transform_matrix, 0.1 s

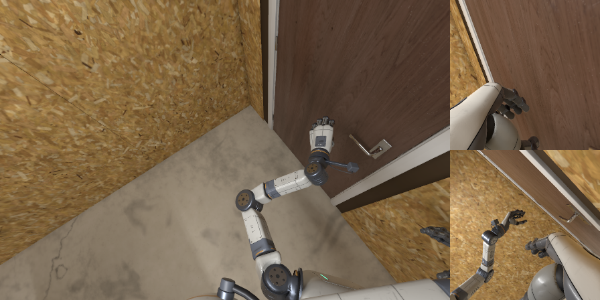R 240 -236 1205, -19 98 -5, 98 18 -4, 96, tips 15 -12 123, 21 106 124, 4 106 125, -13 107 122, -28 104 102. L 593 60 1174, 58 -30 -76, -82 -22 -53, 44, tips 15 -21 124, 21 -78 125, 4 -83 125, -12 -80 122, -27 -82 109. Camera 170 227 2007, 32 24 -92, 23 -96 -17
right matrix: 0.028 0.982 -0.186 0.240 0.055 0.185 0.981 -0.236 0.998 -0.037 -0.049 1.205; gripper: 0.096; thumb: 0.015 -0.012 0.123; index: 0.021 0.106 0.124; middle: 0.004 0.106 0.125; ring: -0.013 0.107 0.122; little: -0.028 0.104 0.102
left matrix: 0.005 -0.817 0.577 0.593 -0.927 -0.220 -0.303 0.060 0.375 -0.533 -0.759 1.174; gripper: 0.044; thumb: 0.015 -0.021 0.124; index: 0.021 -0.078 0.125; middle: 0.004 -0.083 0.125; ring: -0.012 -0.080 0.122; little: -0.027 -0.082 0.109

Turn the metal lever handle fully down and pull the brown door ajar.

right matrix: 0.027 0.982 -0.186 0.240 0.054 0.184 0.981 -0.236 0.998 -0.037 -0.048 1.205
left matrix: -0.078 -0.814 0.576 0.592 -0.966 -0.081 -0.244 0.030 0.245 -0.575 -0.780 1.160; gripper: 0.046; thumb: 0.015 -0.016 0.125; index: 0.021 -0.077 0.125; middle: 0.004 -0.078 0.125; ring: -0.012 -0.077 0.122; little: -0.027 -0.080 0.109
